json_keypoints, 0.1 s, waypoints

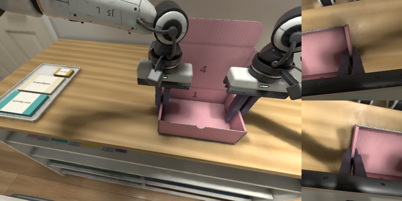R 431 -189 31, 0 0 -100, -2 100 0, 6. L 427 28 31, 1 0 -100, -1 100 0, 6. Base. Head 10 48. Camera 148 14 382, 66 12 -74, 17 -98 0
{"right": {"points": [431.9, -188.9, 151.1, 431.6, -202.5, 31.1, 431.1, -176.3, 31.0]}, "left": {"points": [426.6, 28.3, 150.6, 427.1, 40.9, 30.6, 427.4, 14.6, 30.7]}, "base": [0.0, 0.0, 0.000], "head": [0.174, 0.836]}

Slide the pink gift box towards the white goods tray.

{"right": {"points": [423.5, -115.1, 150.5, 423.9, -127.3, 30.4, 423.2, -101.1, 30.6]}, "left": {"points": [419.1, 103.4, 150.2, 418.9, 115.9, 30.2, 419.2, 89.7, 30.3]}, "base": [-0.1, -0.1, 0.000], "head": [0.172, 0.833]}
